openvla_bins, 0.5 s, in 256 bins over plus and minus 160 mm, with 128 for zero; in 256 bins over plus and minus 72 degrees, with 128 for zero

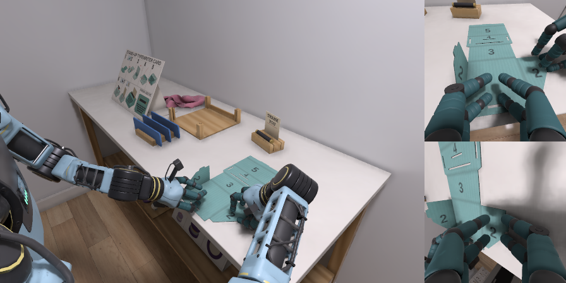R 81 188 664, -37 45 81, 52 82 -22, 16, tips 19 -16 132, 19 17 131, -19 16 131, -19 -16 131. L -42 155 709, 72 25 65, 52 43 -74, 9, tips 19 12 131, 19 -12 131, -19 -13 131, -19 12 131. Base. Camera 528, -2 -86 -52

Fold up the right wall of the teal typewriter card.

125 112 122 128 128 128 34 128 128 128 128 127 128 128 128 128 128 128 128 128 128 128 128 128 128 21 128 128 128 128 128 128 128 128 128 128 128 128 128 128 128
